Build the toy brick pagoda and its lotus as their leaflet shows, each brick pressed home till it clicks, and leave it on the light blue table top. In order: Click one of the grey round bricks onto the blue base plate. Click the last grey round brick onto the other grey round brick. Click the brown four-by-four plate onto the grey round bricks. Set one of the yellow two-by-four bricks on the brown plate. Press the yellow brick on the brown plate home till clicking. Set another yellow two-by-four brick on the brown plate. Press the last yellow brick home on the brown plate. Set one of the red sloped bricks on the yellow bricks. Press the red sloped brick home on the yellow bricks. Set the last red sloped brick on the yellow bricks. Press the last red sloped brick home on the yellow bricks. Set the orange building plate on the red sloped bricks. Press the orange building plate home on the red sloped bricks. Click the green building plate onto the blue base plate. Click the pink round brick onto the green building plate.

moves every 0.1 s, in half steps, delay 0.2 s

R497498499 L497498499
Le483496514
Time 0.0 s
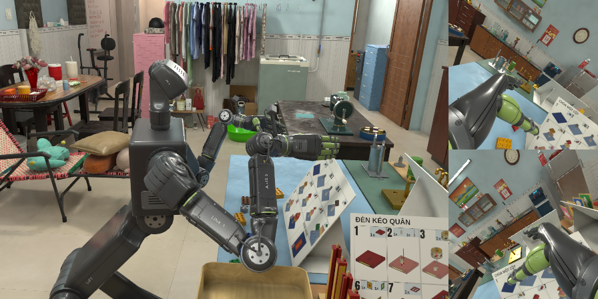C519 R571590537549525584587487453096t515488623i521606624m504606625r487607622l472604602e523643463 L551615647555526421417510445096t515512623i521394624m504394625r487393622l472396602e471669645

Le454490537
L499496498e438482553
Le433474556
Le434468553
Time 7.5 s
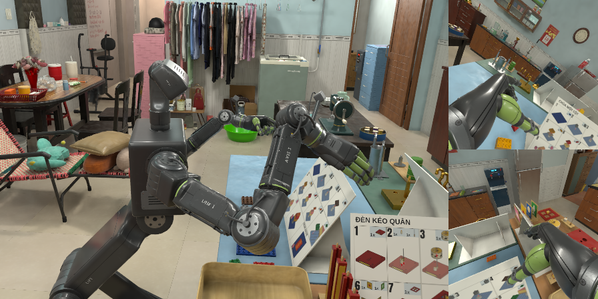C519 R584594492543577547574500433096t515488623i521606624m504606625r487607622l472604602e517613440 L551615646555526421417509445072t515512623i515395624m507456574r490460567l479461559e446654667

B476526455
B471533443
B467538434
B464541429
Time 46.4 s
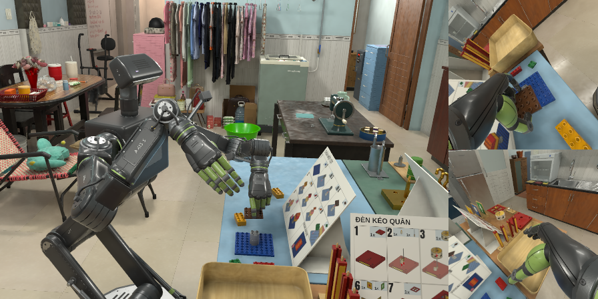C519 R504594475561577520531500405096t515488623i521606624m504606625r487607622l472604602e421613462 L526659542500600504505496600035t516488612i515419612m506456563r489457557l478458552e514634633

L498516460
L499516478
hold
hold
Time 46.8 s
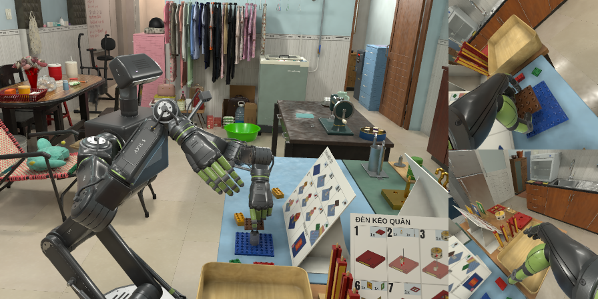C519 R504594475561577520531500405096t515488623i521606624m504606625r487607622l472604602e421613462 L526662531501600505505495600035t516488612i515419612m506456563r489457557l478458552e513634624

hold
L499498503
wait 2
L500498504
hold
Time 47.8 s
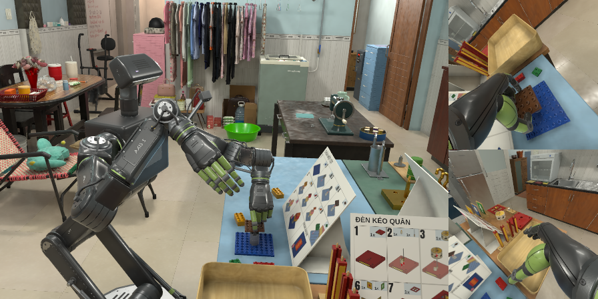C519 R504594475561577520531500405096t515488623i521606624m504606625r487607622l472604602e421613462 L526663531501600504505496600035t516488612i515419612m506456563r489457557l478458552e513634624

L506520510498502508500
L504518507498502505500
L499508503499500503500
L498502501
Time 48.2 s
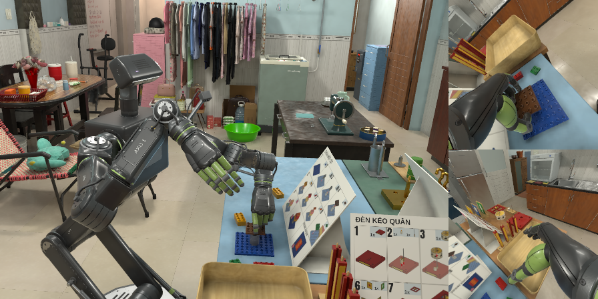C519 R504594475561577520531500405096t515488623i521606624m504606625r487607622l472604602e421613462 L527667532495600503507498600036t514488612i515419612m506455563r490457556l478458551e512636625

hold
hold
L499500503500498500500
L499502503500496500500
L499506503
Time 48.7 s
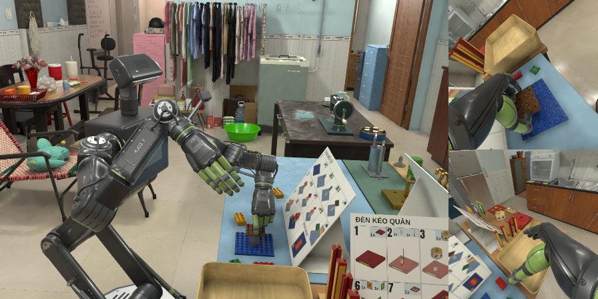C519 R504594475561577520531500405096t515488623i521606624m504606625r487607622l472604602e421613462 L527667532495600503506498600036t514488612i515419612m506455563r490457556l478458551e512637625

L498506501500498500500
L499506503
L499506503
hold
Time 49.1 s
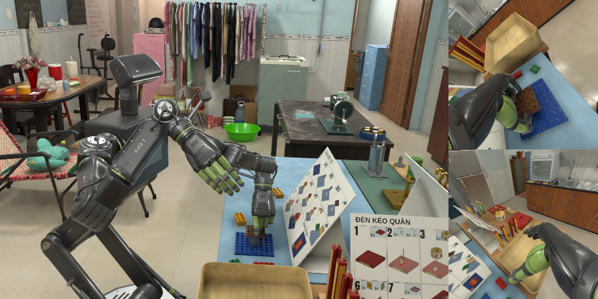C519 R504594475561577520531500405096t515488623i521606624m504606625r487607622l472604602e421613462 L527668532495600502504498600036t514488612i515419612m506455563r490457556l478458551e511637625

hold
L496504505
L494500506t502481496i503518496
L495500503
L497500499
L500500500
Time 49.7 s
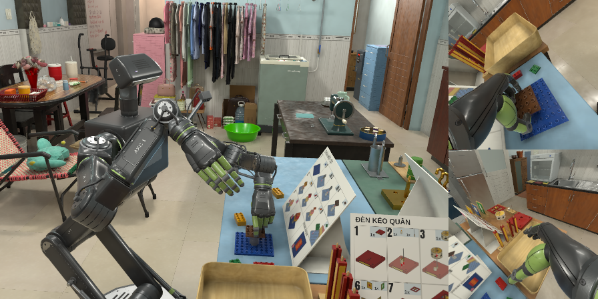C519 R504595475561577520531500405096t515488623i521606624m504606625r487607622l472604602e421613462 L527668532495600502504498600036t514488612i515419612m506455563r490457556l478458551e511637625

L504500503
L503500505
L501500506
L497500506
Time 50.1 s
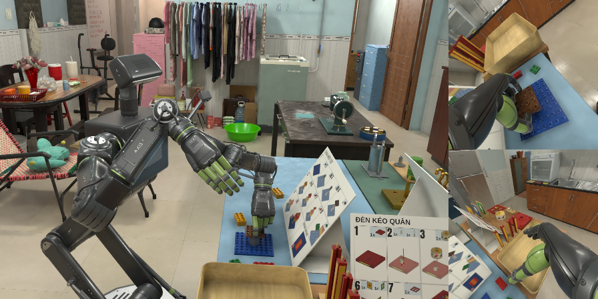C519 R504594475561577520531500405096t515488623i521606624m504606625r487607622l472604602e421613462 L527668532495600503504498600036t515488612i516419613m506455563r490457556l478458551e511637625

L494500506
L495500503
L497500499
L500502500
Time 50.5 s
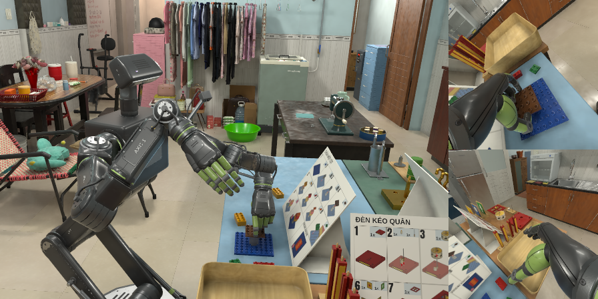C519 R504594475561577520531500405096t515488623i521606624m504606625r487607622l472604602e421613462 L526668532495600503504498600036t515488612i516419613m506455563r490457556l478458551e511638625

L501504502
L502504503
hold
hold
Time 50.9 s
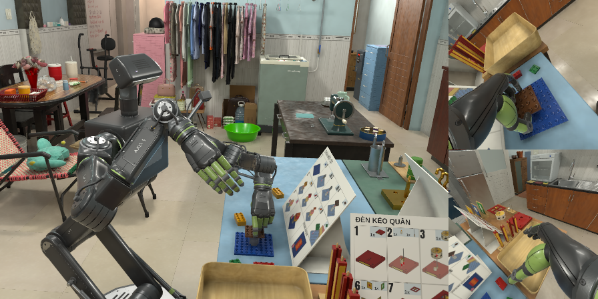C519 R504594475561577520531500405096t515488623i521606624m504606625r487607622l472604602e421613462 L527668532495600502504498600036t515488612i516419613m506455563r490457556l478458551e511638625

L500508504
L500514504
L501520506
L501522506
hold
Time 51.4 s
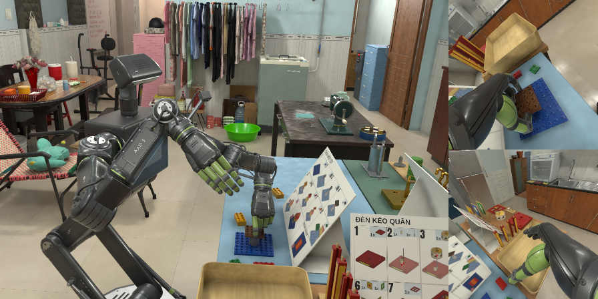C519 R504594475561577520531500405096t515488623i521606624m504606625r487607622l472604602e421613462 L527669532495600502504498600036t515488612i516419613m506455563r490457556l478458551e511638625

hold
hold
L500514504t501490499i501509499
L500508504t500499500i500500501
L499504503t500502504i500498504
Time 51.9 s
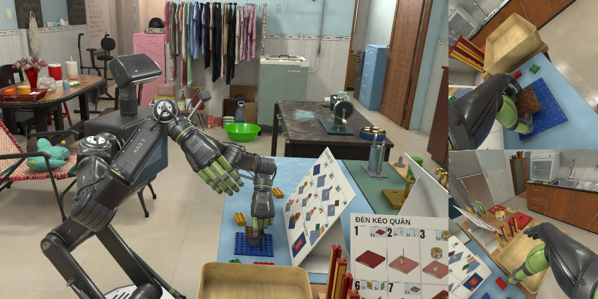C519 R504594475561577520531500405096t515488623i521606624m504606625r487607622l472604602e421613462 L527669532495600502505499600036t516488611i516419612m506455563r490457556l478458551e511638625

L499500503t500503505i500496506
L499496503
L499490503t499501503i500499503
L498486501
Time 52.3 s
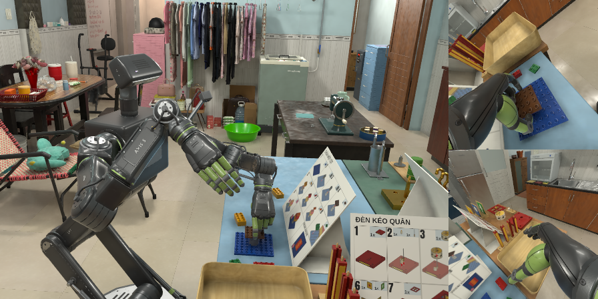C519 R504595475561577520531500405096t515488623i521606624m504606625r487607622l472604602e421613462 L527669532494600503504497600042t516491616i516415618m506455563r490457556l478458551e511638625

L498488501500500500500t500500501
L499492503m500501504r500501504l500501503
L499496503t500501500i499500500m500500506
Lm500500506r500502507l501502506
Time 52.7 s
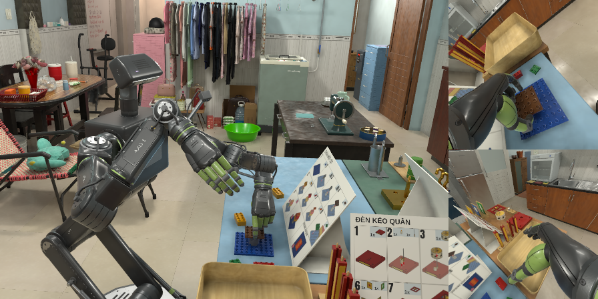C519 R504594475561577520531500405096t515488623i521606624m504606625r487607622l472604602e421613462 L527668532494600503504497600041t515491618i516415619m506455564r490458556l478458551e511637625

Lm500500506l500501503
L497494504m500501505r500500504l500500503
L497480504m500501504r500500502l500500502
L499464503r500500502
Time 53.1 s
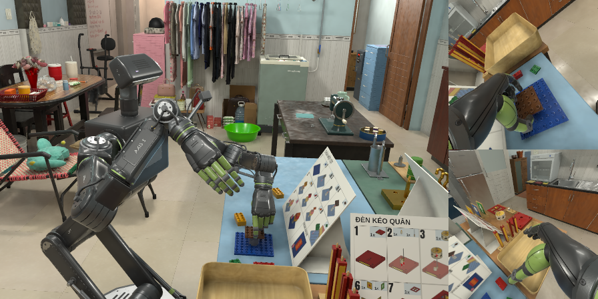C519 R504594475561577520531500405096t515488623i521606624m504606625r487607622l472604602e421613462 L527667532494600503504497600041t515492618i515415619m506456572r490459563l478460556e512637625

L498454501
L498456501r500500502l501500501
L499472503
L499488503
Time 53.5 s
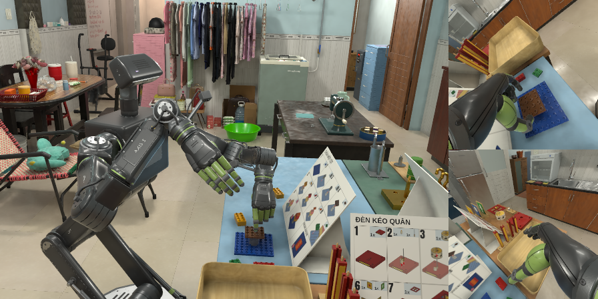C519 R504594475561577520531500405096t515488623i521606624m504606625r487607622l472604602e421613462 L527659532494600503504497600041t515492618i515415619m506456574r490459565l478460558e513633624

Ll500501501
hold
Li500499500
Lt500502502i500497502
Lt501508505i499490505
Lt501514506i500485505
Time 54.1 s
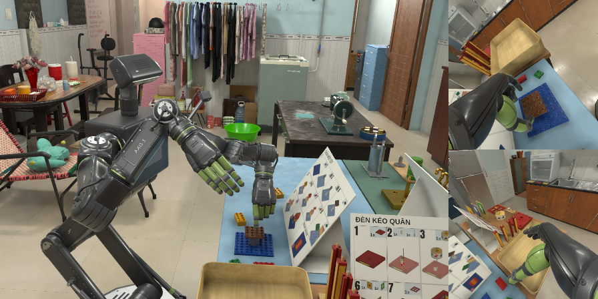C519 R504594475561577520531500405096t515488623i521606624m504606625r487607622l472604602e421613462 L527658532494600503504497600042t515492618i515414619m506456574r490459566l478461560e513633623

Lt496516503
Lt499511501i501491500
Lt501505500
Lt502503500i500497500
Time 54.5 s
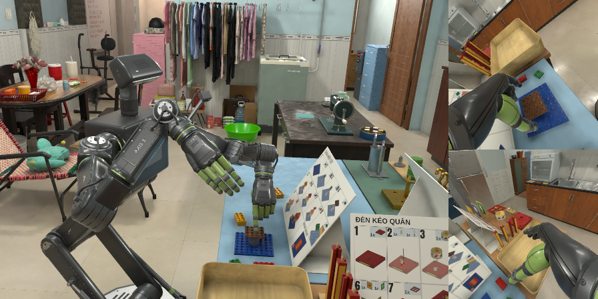C519 R504594475561577520531500405096t515488623i521606624m504606625r487607622l472604602e421613462 L527658532494600503504497600067t513509623i515398624m506456574r490459566l478461560e513633623

Li500499500
hold
L499498507t500495501i500505501e503494505
L495500532498494505500t500489501i500512501
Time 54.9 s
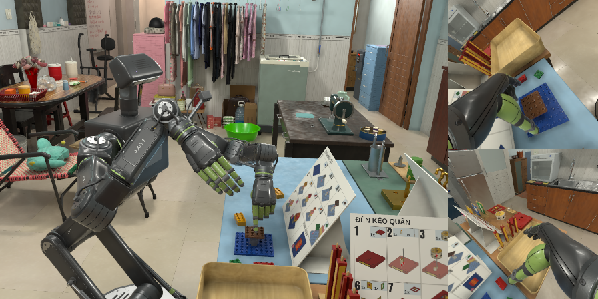C519 R504594475561577520531500405096t515488623i521606624m504606625r487607622l472604602e421613462 L527658532494600503504497600071t515512623i515395624m506456574r490459566l478461560e513633623

L492504559497490511500t500492501i500508501
L490510584497486515500t500494500i500506500
L488508596499484519500t500497501i500504501r500500499
L487510599499484519500t500492501i500509501m500500498r500500498l501500498
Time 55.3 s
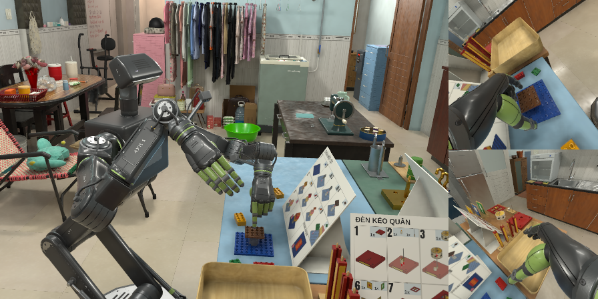C519 R504594475561577520531500405096t515488623i521606624m504606625r487607622l472604602e421613462 L525659543488599501498499600057t515502624i515405625m506456574r490459566l478461560e513636635

L486510597497484520500t500499500i500499500m500500501r500501500l501500500
L487510587498484517500i500497499m500500501
L491512574499488514500r500500501l500500501
L492516555500492512500i500499500
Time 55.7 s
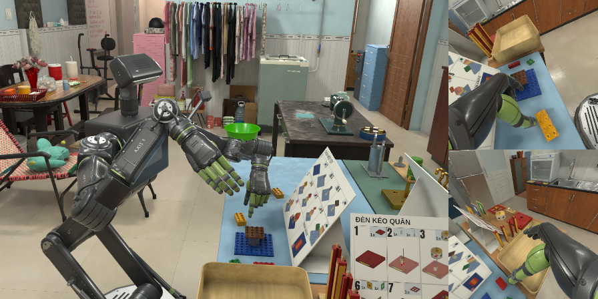C519 R504594475561577520531500405096t515488623i521606624m504606625r487607622l472604602e421613462 L522662563475597497486499599052t515499625i515407626m506456574r490460566l479461559e509641656

L495518540500494509500
L497510520
L498502508
L498498501
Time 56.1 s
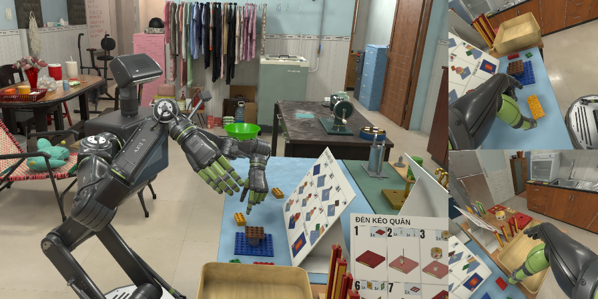C519 R504594475561577520531500405096t515488623i521606624m504606625r487607622l472604602e421613462 L521665572469595495481499598054t515500625i515406625m506456574r490460566l479461559e506643664

hold
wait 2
L487516498
L479534496497500499500
L479544496
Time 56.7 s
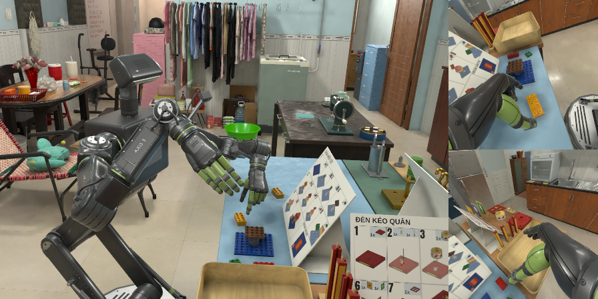C519 R504594475561577520531500405096t515488623i521606624m504606625r487607622l472604602e421613462 L521665571469595495481499598054t515500625i515406625m506456574r490460566l479461559e506643664

L487542498
L493536499
L497528502
L499516503
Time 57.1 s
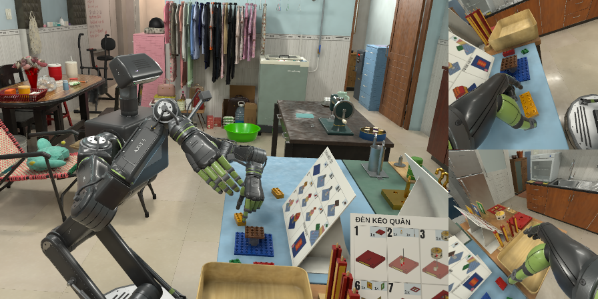C519 R504594475561577520531500405096t515488623i521606624m504606625r487607622l472604602e421613462 L517674570469595495481500598054t515500625i515406625m506456574r490460566l479461559e502648665

hold
L498498501
hold
hold
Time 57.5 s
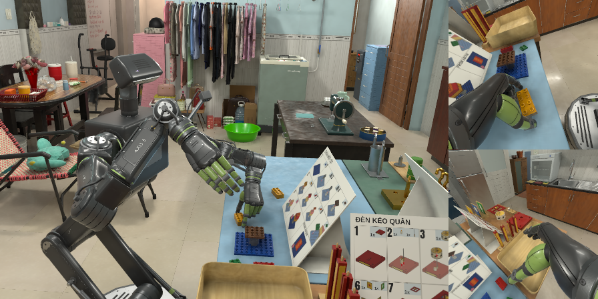C519 R504594475561577520531500405096t515488623i521606624m504606625r487607622l472604602e421613462 L517678570469595494481500598054t515500625i515406625m506456574r490460566l479461559e502648666

hold
Lt500496500i500505500
hold
Lt500496500
Lt500496500i500504500
Lt500496500i500505500
Lt500496500
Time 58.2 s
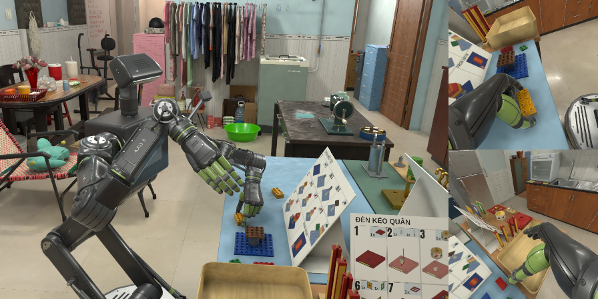C519 R504594475561577520531500405096t515488623i521606624m504606625r487607622l472604602e421613462 L517678570469595494481500598047t515496625i515412625m506456574r490460566l479461559e502648666

Lt500496500i500505500
Lt500496500i500505500
Lt499500500i500501500
Lt500492500i501508500m500500499r500500499l500500499
Lt500483499i501516499m500500497r500500497l501500497
Lt502477498i502522497
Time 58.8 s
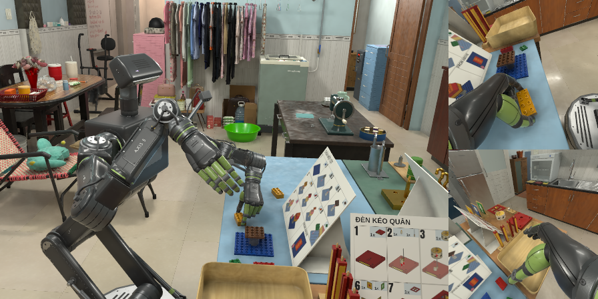C519 R504594475561577520531500405096t515488623i521606624m504606625r487607622l472604602e421613462 L517678570469595494481500598041t515493625i515416625m506456574r490460566l479461559e502648666

Lm500500497r500500497l501499497
Lt502477497i502522496m500500497r500500497l501499497
Lm500500497
Lt501477497m500500497r500500497l500500498
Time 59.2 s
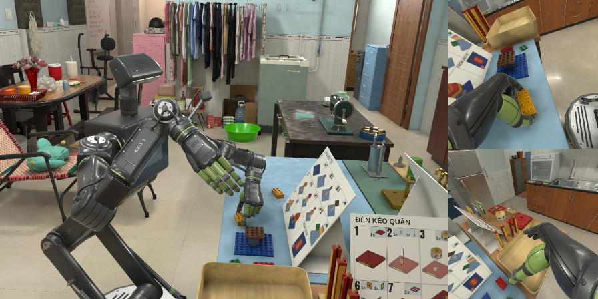C519 R504594475561577520531500405096t515488623i521606624m504606625r487607622l472604602e421613462 L517678570469595494481500598039t515491625i515418626m506456571r490460563l479461556e502648666

Lm500500497r500500497l500500498
hold
Lm500500497r500499497l500499498
L499484503500496500500
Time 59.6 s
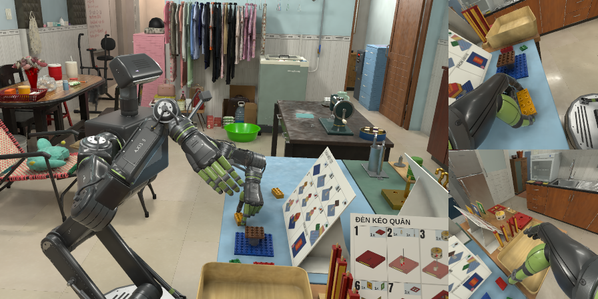C519 R504594475561577520531500405096t515488623i521606624m504606625r487607622l472604602e421613462 L517678570469595494481500598038t515491625i515418625m506456567r490460559l479460553e502648666

L499460503500492500500m500500497
L500442500500484500500
L501438497500474500500m500499498r500499499l500499499e512474509
L506442494500466500500
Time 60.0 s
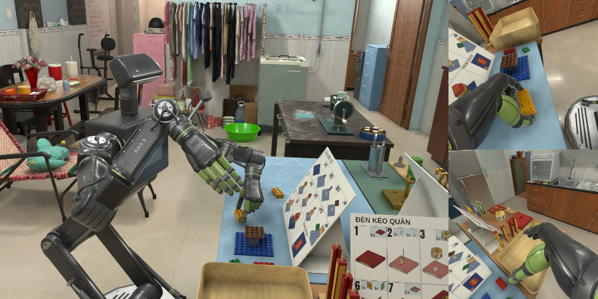C519 R504594475561577520531500405096t515488623i521606624m504606625r487607622l472604602e421613462 L517671570469595493475499597038t515491625i515418625m506456564r490459557l479459552e503646666

L511446487500464500500
L518452479500464500500r499498499
L523460471499466498500
L528472464499466498500
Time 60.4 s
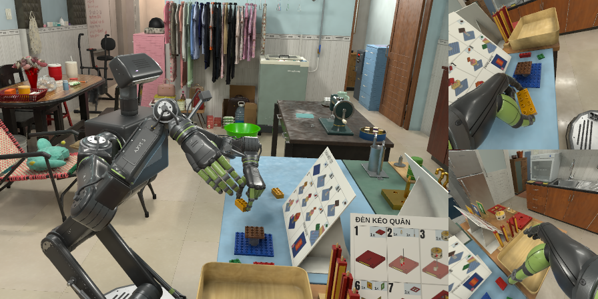C519 R504594475561577520531500405096t515488623i521606624m504606625r487607622l472604602e421613462 L520659567472595485451499587039t515491625i515418625m506455562r490458556l478458551e506642665

L530482460500464500500
L532488459500464500500
L532494459500464500500
L529498458499464498500
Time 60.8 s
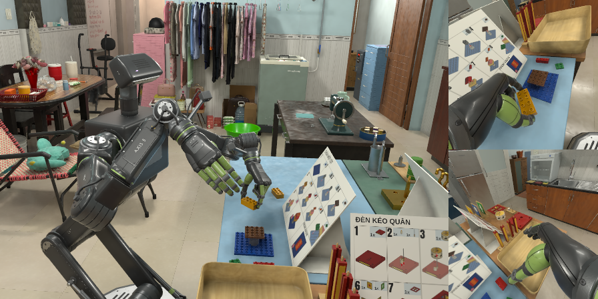C519 R504594475561577520531500405096t515488623i521606624m504606625r487607622l472604602e421613462 L527655558477595478430499571039t515491625i515418625m506455562r490457556l478458551e509641656

L527498455499464498500
L522498453500464500500
L516498450500464500500
L506498449499464498500
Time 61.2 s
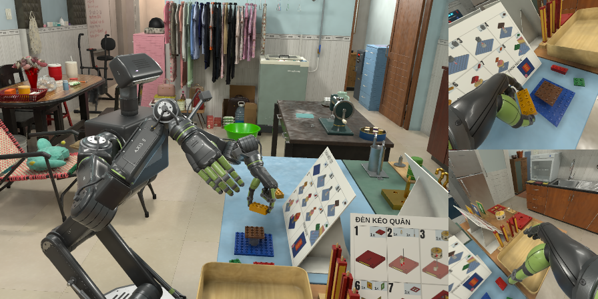C519 R504594475561577520531500405096t515488623i521606624m504606625r487607622l472604602e421613462 L533655548484595473413499550039t515491625i515418625m506455562r490457556l478458551e511641643

L489498449501464497500
L477500451502464499500
L467500454500464500500
L469506465500470500500
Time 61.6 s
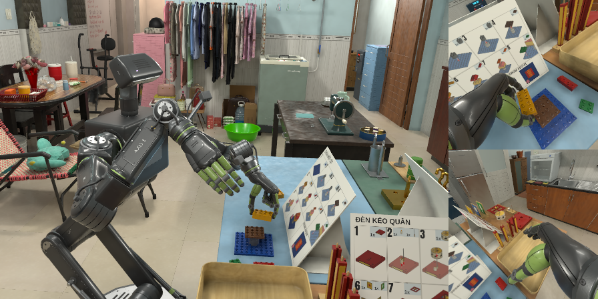C519 R504594475561577520531500405096t515488623i521606624m504606625r487607622l472604602e421613462 L532655536492595470403499525039t515491625i515418625m506455562r490457556l478458551e510641628

L474516473499478498500
L483518486499486498500
L493508495500494500500
L498500501
